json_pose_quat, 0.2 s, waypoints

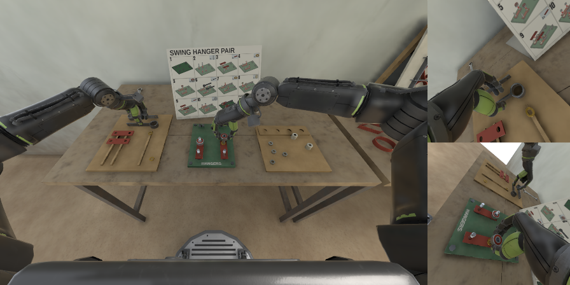R 472 -40 59, 0 -1 -100, 27 96 -1, 22, tips 14 28 124, 24 64 126, 7 66 125, -10 43 56, -22 42 51. L 587 319 42, 0 0 -100, -100 4 0, 20, tips 15 -29 124, 23 -64 125, 6 -64 125, -10 -40 66, -22 -39 60. Base. Head 0 50. Camera 100 1 463, 64 0 -77, 0 -100 0
{"right": {"position": [0.472, -0.040, 0.059], "rotation": [0.001, 0.134, 0.991, -0.006], "gripper": 0.022, "thumb": [0.014, 0.028, 0.124], "index": [0.024, 0.064, 0.126], "middle": [0.007, 0.066, 0.125], "ring": [-0.010, 0.043, 0.056], "little": [-0.022, 0.042, 0.051]}, "left": {"position": [0.587, 0.319, 0.042], "rotation": [0.001, 0.694, -0.720, 0.002], "gripper": 0.020, "thumb": [0.015, -0.029, 0.124], "index": [0.023, -0.064, 0.125], "middle": [0.006, -0.064, 0.125], "ring": [-0.010, -0.040, 0.066], "little": [-0.022, -0.039, 0.060]}, "base": [0.000, 0.000, 0.000], "head": [-0.001, 0.871]}

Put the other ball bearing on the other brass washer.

{"right": {"position": [0.472, -0.040, 0.044], "rotation": [0.006, 0.135, 0.991, -0.002], "gripper": 0.008, "thumb": [0.017, 0.044, 0.120], "index": [0.023, 0.056, 0.123], "middle": [0.006, 0.059, 0.123], "ring": [-0.010, 0.043, 0.055], "little": [-0.021, 0.042, 0.051]}, "left": {"rotation": [0.000, 0.694, -0.720, 0.002], "thumb": [0.015, -0.030, 0.125], "index": [0.024, -0.065, 0.125], "ring": [-0.010, -0.040, 0.065], "little": [-0.021, -0.039, 0.059]}}
